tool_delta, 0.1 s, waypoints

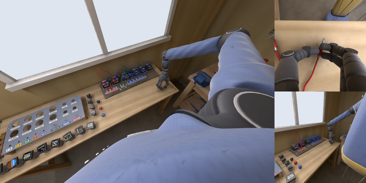R 277 847 587, -1 89 -45, -93 -17 -33, 2, tips 0 -14 159, 15 8 159, -15 13 160. Base. Head -24 57. Camera 868, 0 84 55, 100 0 0

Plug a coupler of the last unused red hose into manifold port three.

R512504475500502501498t500509495i500498498m500491496 B500500500 E501500
